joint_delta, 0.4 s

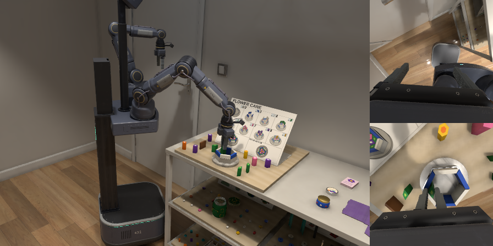R joints 41 42 4 80 -21 50 -25, 444 -510 90, -1 5 -100, -1 -100 -5, 17. L joints 19 -19 21 112 -14 86 2, 270 267 400, 0 0 -100, 0 -100 0, 110. Torso joints 582. Base. Camera -241 -1796 776, 31 88 -36, 95 -31 4

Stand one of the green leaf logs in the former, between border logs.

R500501500498500501500512 L500501500500500500500500 B500500500
